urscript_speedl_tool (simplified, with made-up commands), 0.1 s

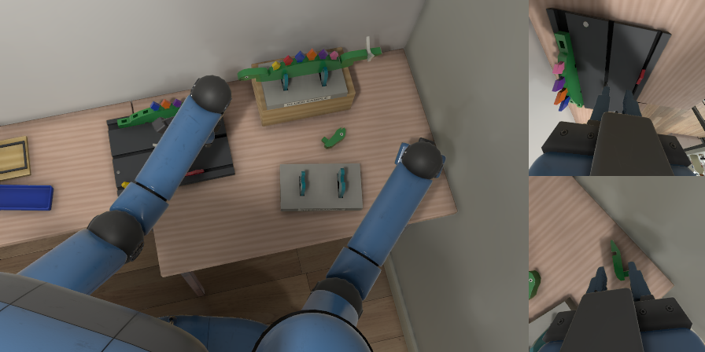R 360 1277 465, 23 91 35, 92 -9 -37, 40. L -158 1244 496, -30 95 -4, 19 2 -98, 27. Base. Camera 1336, 1 95 32, 100 -1 0

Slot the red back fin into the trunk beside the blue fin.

right: speedl(in_tool([0.000, 0.000, 0.000, 0.00, 0.00, 0.00]), a=5)
right: rq_move(145)
left: speedl(in_tool([0.046, 0.127, 0.065, -0.03, -0.60, -0.01]), a=5)
left: rq_move(183)
set_base([0.000, 0.000, 0.00])
